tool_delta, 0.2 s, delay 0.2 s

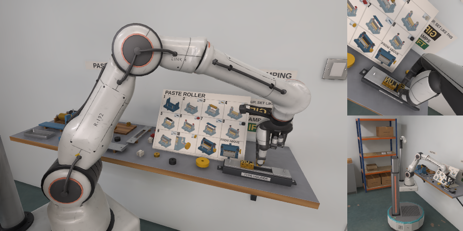R 332 373 612, -3 100 -6, 33 7 94, 4, tips 21 48 176, 22 82 178, 9 64 89, -14 61 80, -31 59 72. Base. Camera 452, 1 33 95, 100 -2 0

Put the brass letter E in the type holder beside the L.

R498500507502499500496t501514496i502486495m500500500r500500500l501500500 B500500500
